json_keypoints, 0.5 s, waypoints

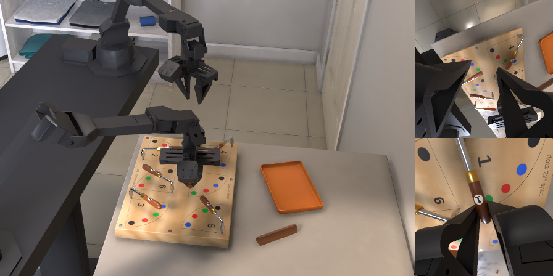R 481 -118 34, 2 2 -100, 98 20 2, 12. L 434 95 155, 4 -5 -100, 89 -45 6, 40. Camera 742 -1190 1034, -16 78 -61, 97 22 3
{"right": {"points": [479.0, -120.1, 154.0, 465.8, -120.9, 33.7, 496.9, -114.6, 34.4]}, "left": {"points": [428.4, 100.8, 274.7, 460.5, 81.7, 156.8, 406.7, 108.9, 153.2]}}

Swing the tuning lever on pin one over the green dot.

{"right": {"points": [476.7, -121.9, 155.2, 449.8, -125.6, 34.6, 508.3, -113.6, 36.0]}, "left": {"points": [427.6, 101.6, 274.3, 460.9, 81.8, 156.7, 406.9, 108.5, 152.5]}}
